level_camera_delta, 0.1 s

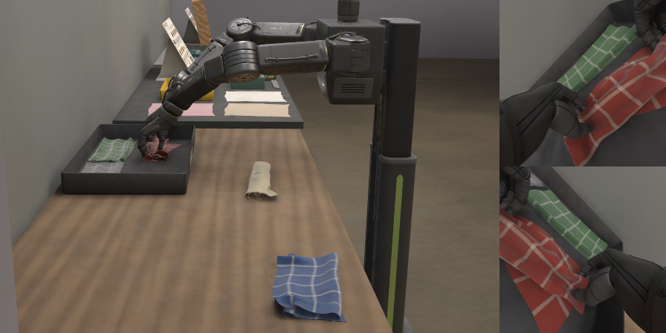R -294 547 2235, 4 100 0, -100 4 -5, 18, tips 13 24 105, 18 54 105, 4 55 105, -11 54 102, -23 56 91. L -288 548 2070, 4 100 0, 100 -4 1, 18, tips 12 -24 104, 17 -54 105, 3 -54 105, -11 -54 102, -23 -55 92. Base. Camera 570, 0 27 96, 100 -1 0

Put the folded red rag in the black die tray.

R500502500500500497508t500495500i500506500m500509500r500507500l500507500 L501501500500500497508t500506500i500494500m500493500r500493500l500492500 B500500500
